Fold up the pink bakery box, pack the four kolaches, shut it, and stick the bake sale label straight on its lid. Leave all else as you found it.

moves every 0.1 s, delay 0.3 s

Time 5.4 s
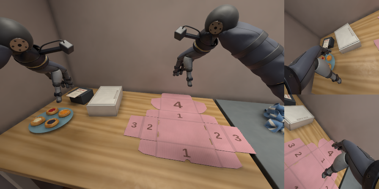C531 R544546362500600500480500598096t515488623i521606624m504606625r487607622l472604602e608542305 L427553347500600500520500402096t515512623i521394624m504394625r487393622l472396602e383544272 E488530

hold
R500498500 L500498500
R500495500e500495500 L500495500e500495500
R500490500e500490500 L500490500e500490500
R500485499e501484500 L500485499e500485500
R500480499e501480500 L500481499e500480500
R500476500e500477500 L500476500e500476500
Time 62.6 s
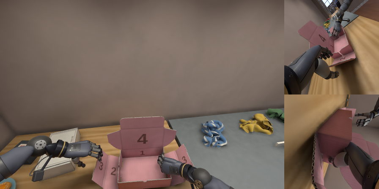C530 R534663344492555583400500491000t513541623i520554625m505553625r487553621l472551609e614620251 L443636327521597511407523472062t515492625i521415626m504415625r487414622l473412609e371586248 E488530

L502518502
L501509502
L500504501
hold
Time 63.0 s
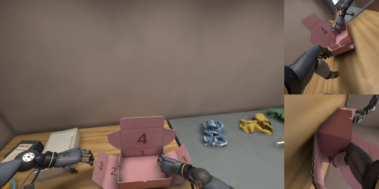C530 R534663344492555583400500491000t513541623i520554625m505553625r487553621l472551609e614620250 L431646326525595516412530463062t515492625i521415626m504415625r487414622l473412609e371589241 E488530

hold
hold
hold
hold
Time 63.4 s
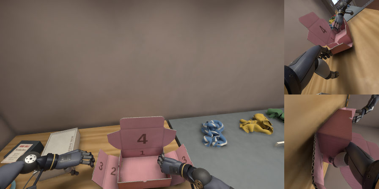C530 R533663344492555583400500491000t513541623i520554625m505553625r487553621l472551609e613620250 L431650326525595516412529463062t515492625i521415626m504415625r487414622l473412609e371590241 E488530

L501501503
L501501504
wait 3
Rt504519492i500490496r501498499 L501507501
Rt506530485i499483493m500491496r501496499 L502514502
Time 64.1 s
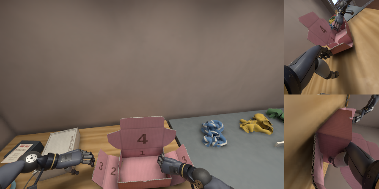C530 R533663344492555583400500491000t513541623i520554625m505553625r487553621l472551609e613620250 L431650327525596516412529463062t515492625i521415626m504415625r487414622l473412609e371590242 E488530

Rt507535481i499481491m500490495r501496498 L507516503501501499500
L512513505502502497500
Rt508535481i502481491r501495498l501498499 L519505506504505495500
Rr501496498 L524496507506508493500e508510509
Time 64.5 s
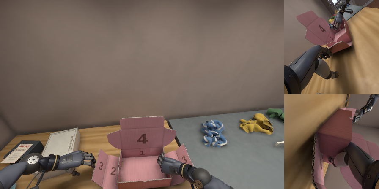C530 R533663344492555583400500491000t512541623i518554625m504553625r487553622l472551609e613620250 L432653327525595516412529463062t515492625i521415626m504415625r487414622l473412609e372592242 E488530

L525490507507509491500
L524488508507510490500m501499500
L524489508507510491500
L526490509506510491500
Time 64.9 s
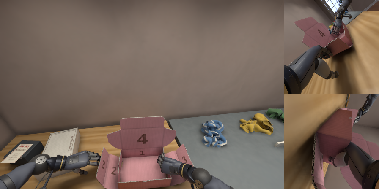C530 R533663344492555583400500491000t513542623i519554625m504553625r488553621l472550609e613620250 L441654329535592520412539473062t515492625i521415626m504415625r487414622l473412609e375597245 E488530

L527494508505510492500
L528497508505509493500
L529500508504508494500
L530502507503506495500e516509516
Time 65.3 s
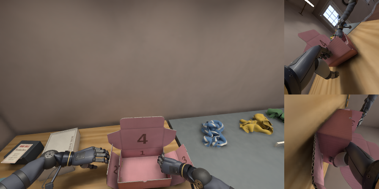C530 R533663344492555583400500490000t513542623i519554625m504553625r488553621l472550609e614620251 L452649332550583523416553491062t515492625i521415626m504414625r487414622l473412609e381603250 E488530

L530504507503505498500
L529507506502504500500i501498500
L526509504501502502500
L521510503500500503500
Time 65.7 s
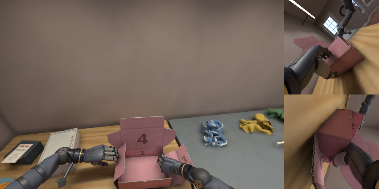C530 R533663344492555583400500490000t513542623i519554625m504553625r488553621l472550609e614620251 L464648334560577521420560503062t515492625i521415626m504414625r487414622l473412609e388608256 E488530

L516509503500500504500
L512508503500499505500
L507506502
Li500501499
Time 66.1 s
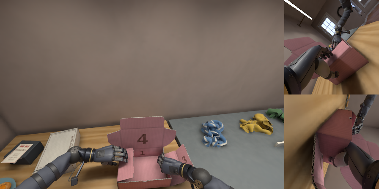C530 R533663344492555583400500490000t512542623i519554625m504553625r488553621l472550609e613620250 L473651335559578521419559507063t515492625i521414626m504414625r487414622l473412609e394611261 E488530

hold
Li499501500
hold
L501502501500500501500t500496500i500502501m500504501r500504500l500504500
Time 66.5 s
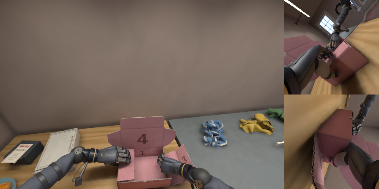C530 R533663344492555583400500490000t512542623i519554625m504553625r488553621l472550609e613620251 L476653335555581522417555506063t515492625i521414625m504414625r487414622l473412609e395611262 E488530

L503505500502499506500t500489500i500501500m500512500r500512500l500511500
L504508499504498510500t500489500m500512500r500512500l500511500
L503508499504497512500t501500500i500501500m500500499r500503500l500502500
L502508500505497511500t502495499i500504500m500498499e491487504
L501508501506497511500t501496499e492488504
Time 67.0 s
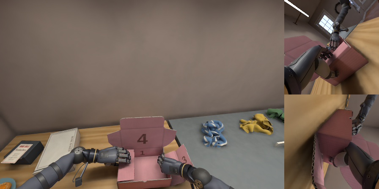C530 R533663344492555583400500490000t512542623i519554625m504553625r488553621l472550609e613620251 L477653335554581522416554506060t515490625i521414625m504416626r487416622l473415610e394611262 E488530

L500507502506497510500t500494499i500506500m500502500r500501500l500501499e494490503
L499507503507497510500t500495500i500506500m500504500r500503500l500503499
L499507503508497509500i500506500
L499506503508497507500t500496500i500506500m500503500r500503500l500503500
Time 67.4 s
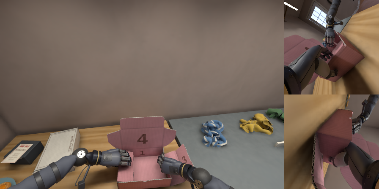C530 R533663344492555583400500490000t513542623i519554625m504553625r488553621l472550609e613620251 L477657335537587532407537506051t515484624i521416625m504419625r487422622l473420610e390606263 E488530

L498506502508497506500t500496500i500505500m500503500r500503500l500503500
L497506502509497505500t500496500m500503500r500503500
L498506502509498505500t500496500i500504500m500503500r500503500l500503500
L498506503508498504500t500496500i500505500m500503500r500503500
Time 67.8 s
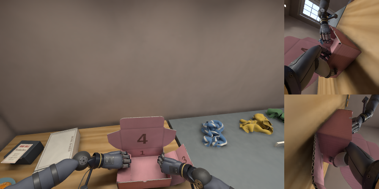C530 R533663344492555583400500490000t513542623i519554625m504553625r488553621l472550609e613620251 L476659335524587543403524505043t515480624i521421625m504423625r487425622l473423609e388602264 E488530

L497505503508499503500t500496499i500505500m500503500r500503500l500503500
L496505502508499503500t500496499i500506499m500503500r500503500l500503500
L497504502506499502500t500495499i500507499m500503500l500503500
L499503502503499501500t500495499i500508499m500503500r500502500
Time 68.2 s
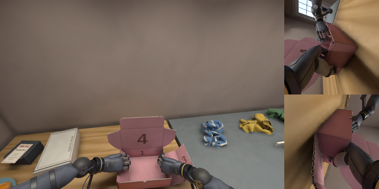C530 R533663344492555583400500491000t512542623i519554625m504553625r488553621l472550609e613620251 L474660336517582555402517504035t515475624i521423625m504427625r488429622l473427609e386601263 E488530

L500501503t500495499i500508499m500503499l500502500
Lt500494499i500508499m500504499r500502500l500502500
R500501502500500500500 L500501502t500494499i499509499
Lt501492498i499509499m500504500r500502500l500502500
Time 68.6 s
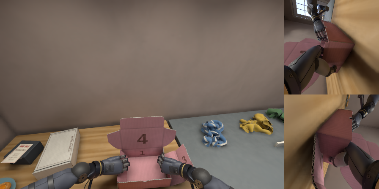C530 R533663344492555583400500491000t512542623i519554625m504553625r488553621l472550609e613620250 L473662336514577562401514505027t516470623i521426625m504430625r488432622l473430609e386603260 E488530

Lt501491497i499510498r500502500
Lt502489497i500510498m500504499r500502500l500502500
Lt502487497i500511498m500505499
Lt502487496r500501500
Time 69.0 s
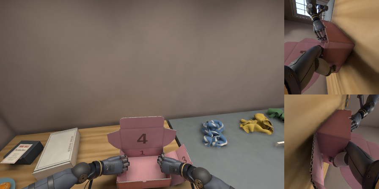C530 R533663343492556582400500490000t513542623i519554625m504553625r488553621l472550609e613620250 L473662336514577562401514504023t515469623i521428625m504432624r488434622l472432609e386603259 E488530

R502506500 Lt502485495i499512497m500506498r500501500l500502500
R503511500501501500500 L499500499501500500500t502483494i499513497m500506498r500502500
R504513500501501500500 L499501499503500500500t503483494i499514497
L499502499505500501500t503483494m500507498
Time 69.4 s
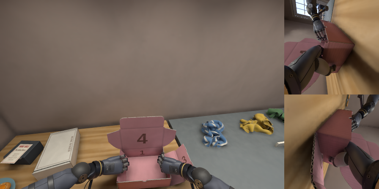C530 R533663343492555583400500491000t513542623i519554625m504553625r488553621l472550609e613620250 L473662336514577562401514504021t515467623i521430625m504433625r488436622l472434609e386603259 E488530

L498503500506500501500t504482493i500515496m500508497r500504498l500501500
L498503501507500501500t504481493i500516496m500509497r500505498
L499505502504499502500t504480493i499517495l500501500
L500507503499497503500t504480492i499518495m501509497r501503499l500501500
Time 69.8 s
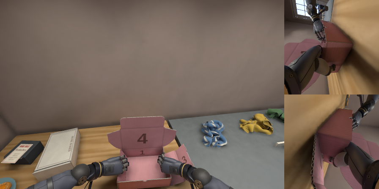C530 R534663344492555583400499492000t512542623i519554625m504554625r488553621l472550609e613620250 L473662336514575565401514505019t514466622i521430626m504433625r488437622l472436609e386604259 E488530

L500511504494495505500t505479491m501509497
L501516505491494507500t506478491m501509497r501503499l500501500
L502519505491495506500
L502521505494496504500t506478491i499512496
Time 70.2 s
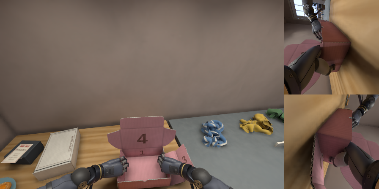C530 R534663344493555583400499492000t512542623i519554625m503554625r488554621l471550609e613620250 L473663337511571570401511504014t514463622i521433625m504436625r487439621l472437609e387608256 E488530

L502520504t506477490i499511496m500505498
L502520503r500502500
L502520504t507476489i500509497
Lt507475488m500504498
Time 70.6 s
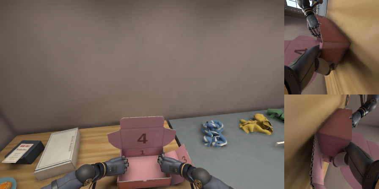C530 R534663345493555583400499492000t512542623i519554625m503554625r488554621l471550609e613620251 L472665338502577564400505497005t513461621i521441623m505441623r488440621l472438609e391612257 E488530

Lt508474487i500510496r500503499
L502520504499501501500t508473487m500505498
hold
hold
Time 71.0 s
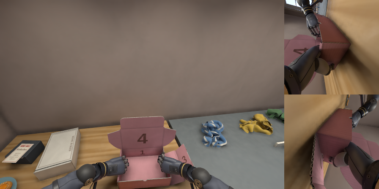C530 R534663345493555583400500492000t512542623i519554625m503554625r488554621l471550609e613620252 L473666338500578562400504495003t511461621i521443623m504442623r488441621l472438609e392612257 E488530

hold
L501521504
L501522505t507479491i500506498m500502499r500502500
L501524505t506486495i500503499m500501500r500501500
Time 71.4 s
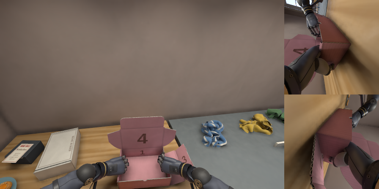C530 R534663345493555583400500492000t512542623i519554625m503554625r488554621l471550609e613620252 L472666338500578562400504495003t511461621i520443622m504442622r488442621l472438609e392612258 E488530

L501525505t505490497i500501500m500499501
L500524504t505492498i500499501
Lt505493498i500498501m500498501
Lt505494499i500497501r500500501
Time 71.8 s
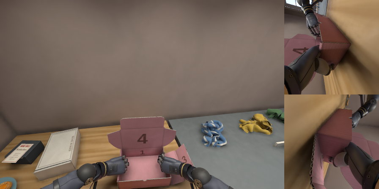C530 R534663345493555583400500492000t512542623i519554625m503554625r488554621l471550609e613621252 L472666339500579562400504495004t511462621i520443622m504442622r488442621l472438609e392612258 E488530

Lt505495499
R502512502 Lr500499500
Lt504493498r500499500
Lt504491498i500501500
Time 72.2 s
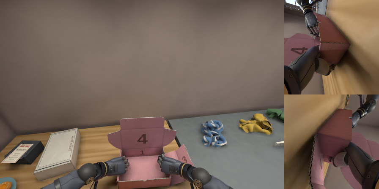C530 R534663345493556583400500492000t512542623i519554625m503554625r488553621l471550609e612621251 L473667338500580560400504495008t512464622i520441623m504440624r488442621l472438609e392612259 E488530

R500503504499500500500 L500502504499500500500t504490497r500501500
Lr500501500
Lt503489497i500503499m500503500r500502499l500502500
Lr500502499
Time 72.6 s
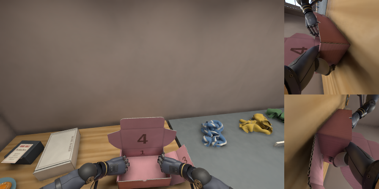C530 R534663345493556583400499492000t512542623i519554625m503554625r488553621l471550609e612621251 L473667338500580560400504495010t513465623i520440624m504440624r488441621l472438609e392612259 E488530

L501503499l500502500
Lt502490497i500503500l500502500
R500500501 L500500501500500500500t502489497
Lt502489496m500502499
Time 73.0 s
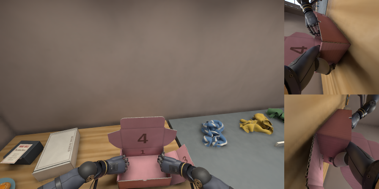C530 R533663344494556582400500492000t513542623i519554625m504553625r488553621l472550609e612621250 L472667338500581558400504494006t515463623i521442623m504441624r488441621l472440609e392612258 E488530

R500501501 L500501501t501489496i500504499m500504499
hold
Ll501501500
R500503500t504524489i501487494m501493497r500498499 L500504499t501492498i500503499m500502499r500501500
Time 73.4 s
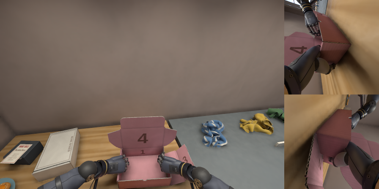C531 R533663344494556582400500492000t513542623i519554625m504553625r488553621l472550609e612621249 L472667338499582558400503494005t515462623i521442624m504441624r488441621l472441609e392611258 E488530

R501508499502499500500t501506498i500497499m500498499r500499500l501500500 L499512498503501500500t500498500i500501500m500501500l500501500
R502512498t500499500i500501500m500501500r500501500l500501500 L498519497505501501500t500501500i500499500m500499500r500499500l499499500
R502512498501499500500t500498500i499502500m500502500r500502500l499502500 L497519497t500502499i500497500m500497500r500497500l499497500
Rt501497500i499503500m500503500r500504500l500503500 Lt500502499i500495500m500495500r500495500l500495500
Rt501495500i500505500m500506500r500506500l500507500 Lt501505500i500493500m500493500r500492500l500492500
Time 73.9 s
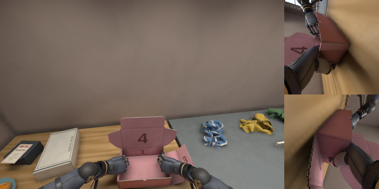C530 R534663345493555583400499492000t512541624i519555625m504554625r488554621l472550609e612621250 L473667339500580560400504494006t514464624i521442624m504442625r488441622l472441609e392612258 E488530

Rt502485500i501513500m500513500r500509500l502523500 Lt501516501i500485501m500486500r500490500l500484500
Rt502479500i502519500m500518500r500519500l501526500 Lt501524501i500478501m500484500r500485500l499480501
Rt501475500i502523500m500520500r500523501l500524501 Lt500521501i500482501m500483501r500481500l500484500
R501510501504498500500t501482500m500517500l500516500 Lm500488500r500487500l502491500
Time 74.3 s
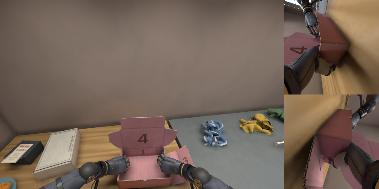C530 R534664344494557582400499493008t513536624i518560625m504559625r488559621l471556609e612621251 L473668338500581559400504494017t515468623i521436624m504435625r488434622l472434609e393612259 E488530

Ri501509500m500511500r500511500l501509500 Li500496500r500492500l501495499
L495518500
Lr500499500
Ll500499500
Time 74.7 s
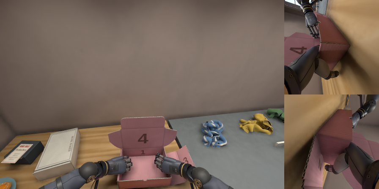C530 R534664344494557582400499493058t515510624i520584625m503582625r488582622l471586610e612621251 L473668338500581559400504494060t515491624i521416625m503416625r488416622l472414610e392612259 E488530

hold
hold
R501507501 L495516500
R501501500 L495512500503501501500
R501492499 L495506499502501501500
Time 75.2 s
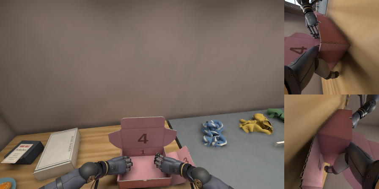C530 R534664344494557582400500493062t515508624i521585625m503585625r488586622l472588609e612621251 L473668338500581559400504494062t515492624i521415625m503415625r487414622l472411609e392612259 E488530

R500478497 L495497499501501501500
R500467494500499501500 L496486498499501500500
R503464492492499501500e512486504 L499474496496501499500
R506466491485499501500 L501468496492500499500
